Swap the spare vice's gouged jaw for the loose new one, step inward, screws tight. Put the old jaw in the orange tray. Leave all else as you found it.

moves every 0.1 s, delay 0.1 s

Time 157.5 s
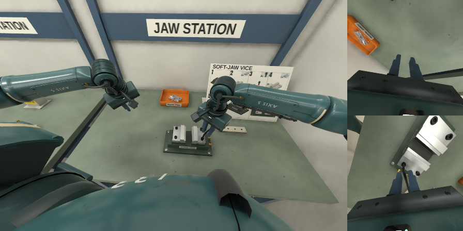C547 R535604321499600500432499573018e599544279 L453591348502593537417523449024e384542296 E520546

R500485502
R501484505
R502489508
R498495514
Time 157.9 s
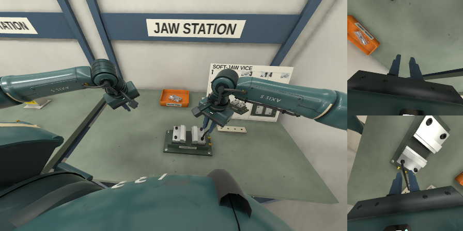C547 R535598323499600500432499573018e598541279 L453591348502593538417523449024e384542296 E520546

R493501518500500499482
R493507514
R496512507
R499516503500500500500
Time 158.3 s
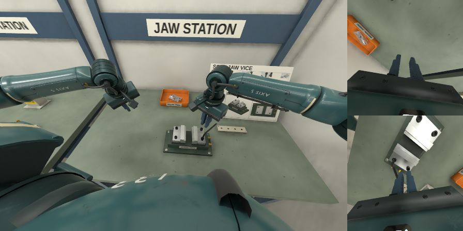C547 R533600328500600500432500573000e593542282 L453591348502593537417523449024e384542296 E520546

R502516500500501500500
R511511492500504500500
R519504483500508500500
R519501471500510500500
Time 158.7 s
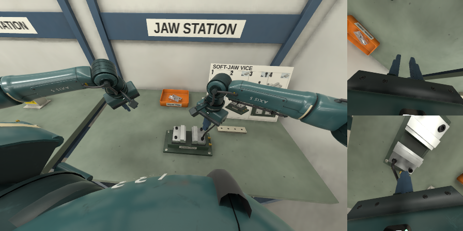C547 R537605325500600500436500577000e597544279 L453591348502593537417523449024e384542296 E520546

R511501460500511500500
R493500459500511500500
R475500467499510500500
R462501485499510500500
